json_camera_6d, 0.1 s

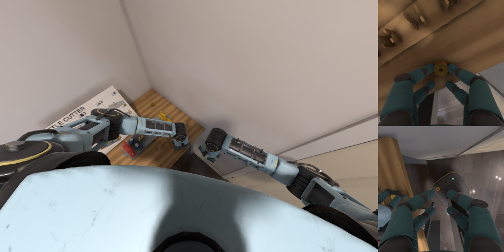R 104 147 678, 0 44 90, 68 66 -33, 22, tips 19 -19 131, 19 19 131, -19 19 131, -19 -19 131. L -48 123 819, 0 45 90, 95 -28 14, 22, tips 18 19 131, 19 -19 131, -19 -19 131, -19 18 131. Base. Camera 804, 0 -45 -89
{"right": {"position": [0.104, 0.147, 0.678], "rotation": [0.735, -0.608, 0.301, 0.678, 0.659, -0.325], "gripper": 0.022, "thumb": [0.019, -0.019, 0.131], "index": [0.019, 0.019, 0.131], "middle": [-0.019, 0.019, 0.131], "ring": [-0.019, -0.019, 0.131]}, "left": {"position": [-0.048, 0.123, 0.819], "rotation": [-0.315, -0.850, 0.422, 0.949, -0.280, 0.144], "gripper": 0.022, "thumb": [0.018, 0.019, 0.131], "index": [0.019, -0.019, 0.131], "middle": [-0.019, -0.019, 0.131], "ring": [-0.019, 0.018, 0.131]}, "base": [0.000, 0.000, 0.000]}

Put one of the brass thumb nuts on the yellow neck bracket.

{"right": {"position": [0.104, 0.147, 0.678], "rotation": [0.735, -0.608, 0.301, 0.678, 0.659, -0.325], "gripper": 0.022, "thumb": [0.019, -0.019, 0.131], "index": [0.019, 0.019, 0.131], "middle": [-0.019, 0.019, 0.131], "ring": [-0.019, -0.019, 0.131]}, "left": {"position": [-0.048, 0.123, 0.819], "rotation": [-0.315, -0.850, 0.422, 0.949, -0.281, 0.144], "gripper": 0.004, "thumb": [0.018, 0.003, 0.124], "index": [0.019, 0.007, 0.119], "middle": [-0.019, 0.004, 0.120], "ring": [-0.019, -0.006, 0.120]}, "base": [0.000, 0.000, 0.000]}
